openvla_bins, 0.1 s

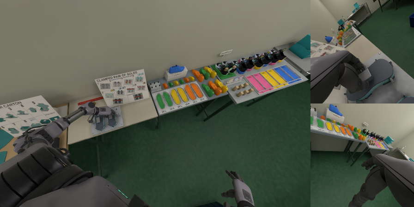R 388 436 564, 0 44 90, 53 -76 37, 96, tips 15 -12 123, 26 105 124, 5 106 125, -16 106 122, -40 102 103. L -401 114 927, 0 44 90, -95 27 -13, 23, tips 15 -27 125, 22 -65 125, 5 -65 126, -12 -42 56, -28 -40 51. Base. Head 32 64. Camera 949, 0 -44 -90

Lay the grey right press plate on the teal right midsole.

128 128 128 128 128 128 255 128 128 128 128 128 128 128 128 128 128 128 128 128 128 128 128 128 129 128 128 128 24 128 133 130 129 125 129 128 126 130 128 128 128 128 128 128 128 128 128 128 128
